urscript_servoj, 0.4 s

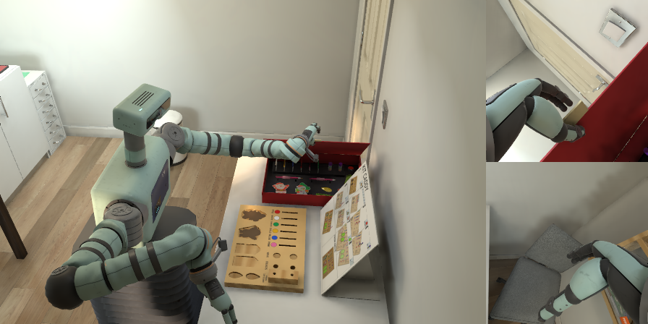R joints 97 115 -72 120 -136 108 -138, 400 -473 348, 0 0 -100, 64 -76 0, 81, tips 13 -10 103, 18 89 104, 3 90 105. L joints 54 43 -27 89 23 -137 121, 605 429 278, 26 67 -70, -25 -65 -72, 36, tips 12 -15 105, 18 -63 105, 4 -64 105. Torso joints 246. Base. Camera 572 -1090 1266, -14 79 -59, 99 14 -4
servoj([1.6932, 2.0086, -1.2633, 2.1020, -2.3758, 1.8922, -2.4096]) # right
rq_move(0) # right
set_thumb([0.013, -0.010, 0.103]) # right
set_index([0.018, 0.089, 0.104]) # right
set_middle([0.003, 0.090, 0.105]) # right
servoj([0.9477, 0.7570, -0.4656, 1.5528, 0.3945, -2.3865, 2.1156]) # left
rq_move(141) # left
set_thumb([0.012, -0.015, 0.105]) # left
set_index([0.018, -0.063, 0.105]) # left
set_middle([0.004, -0.064, 0.105]) # left
set_torso([0.246])
set_base([0.000, 0.000, 0.0000])

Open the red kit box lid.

servoj([1.6928, 2.0069, -1.2635, 2.1024, -2.3772, 1.8926, -2.4093]) # right
servoj([0.9767, 1.0315, -0.4794, 1.5472, 0.4936, -2.1366, 1.9809]) # left
rq_move(142) # left
set_thumb([0.013, -0.015, 0.105]) # left
set_index([0.018, -0.064, 0.106]) # left
